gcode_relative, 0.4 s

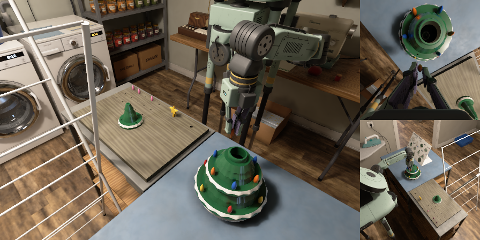R 631 269 192, 0 -1 -100, 81 -59 0, 11. Base. Camera 1077 446 591, -59 -49 -63, -64 77 1

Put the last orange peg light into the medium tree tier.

G91 G1 X4.1 Y15.3 Z-13.1 A-0.1 B0.0 C0.8 S5.9
